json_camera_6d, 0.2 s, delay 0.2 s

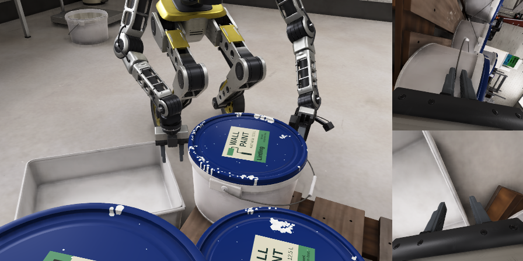R -83 97 1203, 0 84 54, 99 -7 11, 49. L 317 47 1062, -36 70 -62, -4 -67 -74, 12. Camera 902, 1 -84 -54
{"right": {"position": [-0.083, 0.097, 1.203], "rotation": [-0.131, -0.535, 0.835, 0.991, -0.071, 0.110], "gripper": 0.049}, "left": {"position": [0.317, 0.047, 1.062], "rotation": [0.932, 0.244, -0.267, -0.037, -0.671, -0.741], "gripper": 0.012}}

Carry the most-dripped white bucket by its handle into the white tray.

{"right": {"position": [-0.095, 0.019, 1.141], "rotation": [-0.086, -0.558, 0.826, 0.993, -0.112, 0.027], "gripper": 0.052}, "left": {"position": [0.320, 0.023, 1.044], "rotation": [0.824, 0.202, -0.528, -0.231, -0.732, -0.641], "gripper": 0.015}}
